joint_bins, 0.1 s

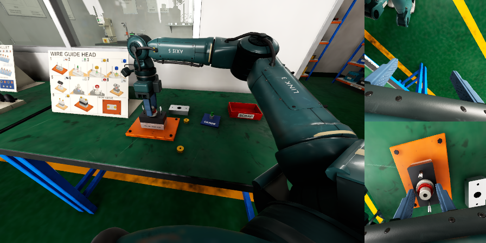R joints 114 25 -104 77 -69 91 -4, 526 -129 96, 0 0 -100, 80 -59 0, 44. L joints 25 133 1 111 138 -100 16, 264 387 240, 0 0 -100, 0 100 0, 110. Torso joints 243. Base. Head -28 37. Camera 106 -41 345, 71 -37 -60, -47 -88 0

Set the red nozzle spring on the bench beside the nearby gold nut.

128 128 128 128 128 128 128 8 128 128 128 128 128 128 128 255 128 128 128 128 128 128
